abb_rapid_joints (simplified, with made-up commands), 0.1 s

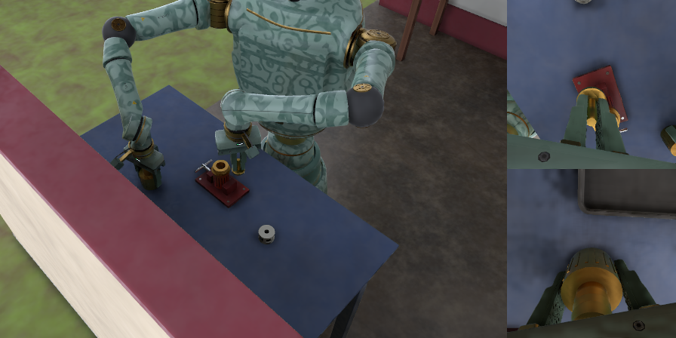R joints 101 39 -120 90 -107 74 -147, 514 -241 24, -1 0 -100, -7 -100 0, 55. L joints 111 17 -105 100 -106 91 -86, 443 28 157, 0 -1 -100, 65 -76 1, 11. Torso joints 322. Base. Camera 1171 455 1099, -59 -31 -75, -47 88 1
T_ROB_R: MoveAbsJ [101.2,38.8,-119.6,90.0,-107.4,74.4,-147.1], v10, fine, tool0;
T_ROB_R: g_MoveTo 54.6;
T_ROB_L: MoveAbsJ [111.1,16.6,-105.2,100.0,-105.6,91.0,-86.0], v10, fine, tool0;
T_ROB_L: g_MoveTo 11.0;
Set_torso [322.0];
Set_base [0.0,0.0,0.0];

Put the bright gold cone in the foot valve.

T_ROB_R: MoveAbsJ [101.1,38.8,-119.6,90.1,-107.7,74.1,-146.8], v10, fine, tool0;
T_ROB_R: g_MoveTo 48.7;
T_ROB_L: MoveAbsJ [110.6,9.5,-103.5,96.4,-105.2,91.4,-82.5], v300, fine, tool0;
T_ROB_L: g_MoveTo 7.9;
